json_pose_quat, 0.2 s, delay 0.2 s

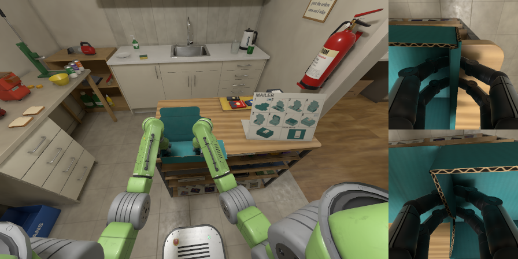R 542 -89 881, 21 -2 -98, 6 100 0, 0, tips 18 -7 146, 18 7 146, -18 7 146, -18 -8 147. L 539 132 886, 11 0 -99, 4 100 1, 5, tips 19 11 145, 18 -11 144, -18 -10 144, -18 11 145. Base. Head -6 48. Camera 111 -8 1549, 66 -7 -75, -10 -99 0
{"right": {"position": [0.542, -0.089, 0.881], "rotation": [0.108, 0.029, 0.994, -0.005], "gripper": 0.000, "thumb": [0.018, -0.007, 0.146], "index": [0.018, 0.007, 0.146], "middle": [-0.018, 0.007, 0.146], "ring": [-0.018, -0.008, 0.147]}, "left": {"position": [0.539, 0.132, 0.886], "rotation": [0.056, 0.021, 0.998, 0.002], "gripper": 0.005, "thumb": [0.019, 0.011, 0.145], "index": [0.018, -0.011, 0.144], "middle": [-0.018, -0.010, 0.144], "ring": [-0.018, 0.011, 0.145]}, "base": [0.000, 0.000, 0.000], "head": [-0.100, 0.841]}

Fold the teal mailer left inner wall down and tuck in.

{"right": {"position": [0.534, -0.088, 0.859], "rotation": [0.116, 0.029, 0.993, -0.002], "thumb": [0.018, 0.002, 0.143], "index": [0.018, -0.006, 0.141], "middle": [-0.018, -0.004, 0.141], "ring": [-0.018, 0.005, 0.141]}, "left": {"position": [0.534, 0.131, 0.885], "rotation": [0.051, 0.021, 0.998, -0.002], "gripper": 0.000, "thumb": [0.019, 0.007, 0.143], "index": [0.018, -0.006, 0.142], "middle": [-0.018, -0.002, 0.141], "ring": [-0.018, 0.002, 0.141]}, "head": [-0.102, 0.841]}
